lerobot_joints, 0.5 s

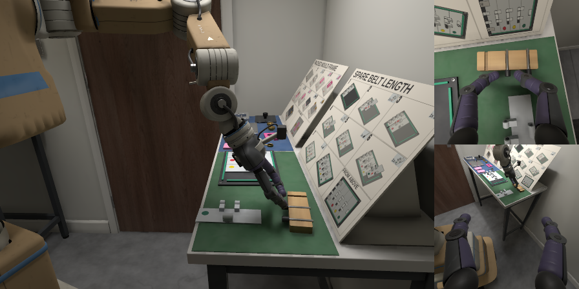R joints 33 59 -31 145 -50 -6 168, 313 -100 242, 27 85 -46, 96 -29 4, 126, tips 0 -74 146, 0 74 147. L joints 91 39 -123 95 -44 -32 -116, 522 337 40, 52 13 -84, 23 -97 0, 26, tips 0 21 146, 0 -21 146. Torso joints 571. Camera 623 -168 347, -41 84 -34, 91 42 -6
{"right_j1.pos": 32.9, "right_j2.pos": 59.2, "right_j3.pos": -31.4, "right_j4.pos": 144.7, "right_j5.pos": -50.1, "right_j6.pos": -6.3, "right_j7.pos": 168.2, "right_grip.pos": 100, "right_thumb_x.pos": 0.0, "right_thumb_y.pos": -74.4, "right_thumb_z.pos": 146.1, "right_index_x.pos": 0.0, "right_index_y.pos": 73.6, "right_index_z.pos": 146.7, "left_j1.pos": 91.2, "left_j2.pos": 38.8, "left_j3.pos": -123.3, "left_j4.pos": 94.7, "left_j5.pos": -43.6, "left_j6.pos": -32.5, "left_j7.pos": -115.6, "left_grip.pos": 20, "left_thumb_x.pos": 0.0, "left_thumb_y.pos": 21.3, "left_thumb_z.pos": 145.5, "left_index_x.pos": 0.0, "left_index_y.pos": -20.8, "left_index_z.pos": 146.3, "t1.pos": 570.6}

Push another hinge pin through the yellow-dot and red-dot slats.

{"right_j1.pos": 32.9, "right_j2.pos": 59.2, "right_j3.pos": -31.4, "right_j4.pos": 144.6, "right_j5.pos": -50.1, "right_j6.pos": -6.3, "right_j7.pos": 168.2, "right_grip.pos": 100, "right_thumb_x.pos": 0.0, "right_thumb_y.pos": -74.4, "right_thumb_z.pos": 146.1, "right_index_x.pos": 0.0, "right_index_y.pos": 73.6, "right_index_z.pos": 146.8, "left_j1.pos": 89.1, "left_j2.pos": 38.4, "left_j3.pos": -123.9, "left_j4.pos": 93.0, "left_j5.pos": -40.3, "left_j6.pos": -32.6, "left_j7.pos": -117.6, "left_grip.pos": 20, "left_thumb_x.pos": 0.0, "left_thumb_y.pos": 21.0, "left_thumb_z.pos": 145.5, "left_index_x.pos": 0.0, "left_index_y.pos": -20.2, "left_index_z.pos": 147.0, "t1.pos": 570.6}
